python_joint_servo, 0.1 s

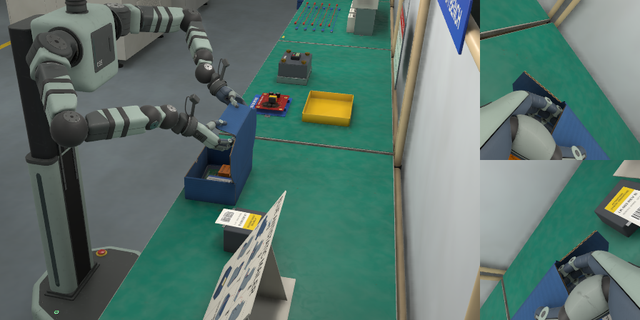R joints 55 53 105 114 15 35 21, 559 -87 240, 49 86 -10, 62 -43 -65, 39, tips 13 14 104, 18 66 105, 3 65 105, -10 66 103. L joints 82 52 71 115 5 36 33, 560 89 238, 51 -85 -13, -60 -46 65, 38, tips 14 -14 105, 18 -63 105, 4 -65 105, -10 -66 102. Torso joints 836. Base. Camera 935 -1534 940, -20 86 -47, 97 24 2
right.servo_j([0.959, 0.925, 1.840, 1.993, 0.257, 0.612, 0.363])
right.gripper.move(0.039)
right.move_thumb(0.013, 0.014, 0.104)
right.move_index(0.018, 0.066, 0.105)
right.move_middle(0.003, 0.065, 0.105)
right.move_ring(-0.010, 0.066, 0.103)
left.servo_j([1.430, 0.905, 1.243, 2.004, 0.087, 0.636, 0.584])
left.gripper.move(0.038)
left.move_thumb(0.014, -0.014, 0.105)
left.move_index(0.018, -0.063, 0.105)
left.move_middle(0.004, -0.065, 0.105)
left.move_ring(-0.010, -0.066, 0.102)
torso.move(0.836)
base.move(0.000, 0.000, 0.000)

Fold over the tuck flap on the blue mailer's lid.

right.servo_j([0.845, 0.879, 1.723, 1.994, -0.256, 0.713, -0.171])
right.move_thumb(0.011, 0.014, 0.104)
right.move_index(0.017, 0.065, 0.105)
right.move_middle(0.003, 0.066, 0.105)
left.servo_j([1.305, 0.843, 1.148, 1.990, -0.389, 0.798, 0.082])
left.gripper.move(0.041)
left.move_thumb(0.010, -0.014, 0.105)
left.move_index(0.019, -0.071, 0.105)
torso.move(0.835)
